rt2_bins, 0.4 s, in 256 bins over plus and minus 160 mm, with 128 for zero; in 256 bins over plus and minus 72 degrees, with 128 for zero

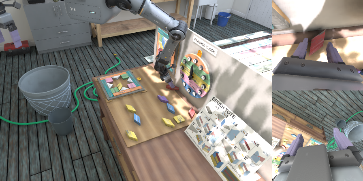R 529 -77 635, 0 0 -100, 0 -100 0, 94. L -225 495 63, -28 45 -85, 86 52 0, 56. Base. Camera 1057 757 1034, -71 -31 -63, -41 91 1

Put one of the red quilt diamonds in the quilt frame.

0 128 128 128 128 128 128 0 124 134 116 128 128 128 103 128 128 128
